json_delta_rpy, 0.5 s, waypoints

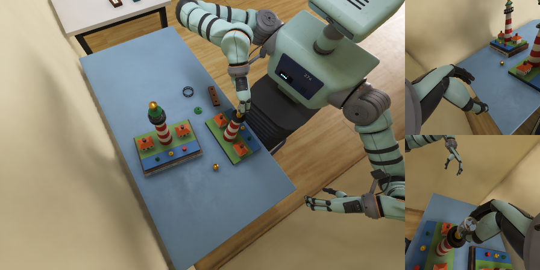R 407 -33 295, -17 14 -98, 63 78 1, 27, tips 14 19 104, 18 58 105, 3 59 105. L 412 334 220, -13 -41 -90, -96 30 0, 59, tips 12 -4 104, 18 -76 105, 4 -75 105. Base. Camera 749 113 819, -29 -27 -92, -76 65 5

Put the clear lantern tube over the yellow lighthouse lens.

{"right": {"position": {"x": 0.3, "y": 0.1, "z": -29.1}, "rotation": {"roll": -0.6, "pitch": -0.9, "yaw": 0.0}, "grip": 0.15, "thumb": {"thumb_x": 1.1, "thumb_y": 11.9, "thumb_z": -2.8}, "index": {"index_x": -0.6, "index_y": -7.9, "index_z": -1.9}, "middle": {"middle_x": -0.1, "middle_y": -3.3, "middle_z": -0.7}}, "left": {"position": {"x": 0.1, "y": -0.2, "z": 0.0}, "thumb": {"thumb_x": 0.1, "thumb_y": 0.1, "thumb_z": 0.0}, "index": {"index_x": -0.1, "index_y": 0.3, "index_z": 0.0}, "middle": {"middle_x": 0.1, "middle_y": 0.1, "middle_z": 0.0}}}
